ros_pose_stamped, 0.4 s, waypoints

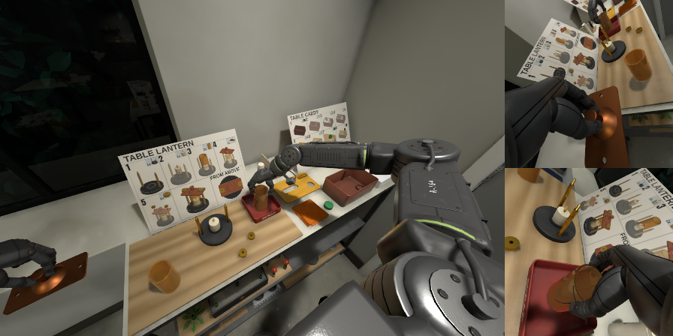R 495 -285 103, 0 0 -100, 57 82 1, 51, tips 13 8 104, 18 72 105, 4 71 105, -11 66 102, -23 67 91. L 449 278 202, 0 0 -100, -49 87 0, 10, tips 14 -27 105, 21 -49 106, 6 -49 105, -9 -36 47, -18 -35 43. Base. Camera 128 -41 591, 67 -37 -64, -49 -87 0
right_pose: {position: {x: 0.4954, y: -0.2854, z: 0.1031}, orientation: {x: 0.302, y: 0.953, z: 0.003, w: 0.001}}
right_gripper: {position: 0.0510}
right_thumb: {thumb_x: 0.0134, thumb_y: 0.0078, thumb_z: 0.1044}
right_index: {index_x: 0.0179, index_y: 0.0718, index_z: 0.1054}
right_middle: {middle_x: 0.0035, middle_y: 0.0709, middle_z: 0.1053}
right_ring: {ring_x: -0.0106, ring_y: 0.0658, ring_z: 0.1024}
right_little: {little_x: -0.0234, little_y: 0.0674, little_z: 0.0914}
left_pose: {position: {x: 0.4491, y: 0.2785, z: 0.2021}, orientation: {x: -0.256, y: 0.967, z: -0.001, w: 0.001}}
left_gripper: {position: 0.0096}
left_thumb: {thumb_x: 0.0144, thumb_y: -0.0268, thumb_z: 0.1048}
left_index: {index_x: 0.0208, index_y: -0.0487, index_z: 0.1061}
left_middle: {middle_x: 0.0055, middle_y: -0.0495, middle_z: 0.1053}
left_ring: {ring_x: -0.0089, ring_y: -0.0356, ring_z: 0.0471}
left_little: {little_x: -0.0183, little_y: -0.0351, little_z: 0.0430}
base: {forward: 0.0000, left: 0.0000, turn_left: 0.000}

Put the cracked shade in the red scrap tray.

right_pose: {position: {x: 0.4950, y: -0.2857, z: 0.0921}, orientation: {x: 0.302, y: 0.953, z: 0.002, w: 0.001}}
right_gripper: {position: 0.0360}
right_thumb: {thumb_x: 0.0137, thumb_y: 0.0208, thumb_z: 0.1034}
right_index: {index_x: 0.0177, index_y: 0.0673, index_z: 0.1054}
right_middle: {middle_x: 0.0039, middle_y: 0.0633, middle_z: 0.1041}
right_ring: {ring_x: -0.0106, ring_y: 0.0661, ring_z: 0.1024}
right_little: {little_x: -0.0233, little_y: 0.0678, little_z: 0.0914}
left_pose: {position: {x: 0.4487, y: 0.2785, z: 0.2026}, orientation: {x: -0.255, y: 0.967, z: -0.001, w: 0.001}}
left_gripper: {position: 0.0000}
left_thumb: {thumb_x: 0.0165, thumb_y: -0.0399, thumb_z: 0.1007}
left_index: {index_x: 0.0182, index_y: -0.0412, index_z: 0.1035}
left_middle: {middle_x: 0.0053, middle_y: -0.0455, middle_z: 0.1035}
left_ring: {ring_x: -0.0091, ring_y: -0.0358, ring_z: 0.0469}
left_little: {little_x: -0.0180, little_y: -0.0351, little_z: 0.0430}
base: {forward: -0.0001, left: -0.0001, turn_left: 0.000}
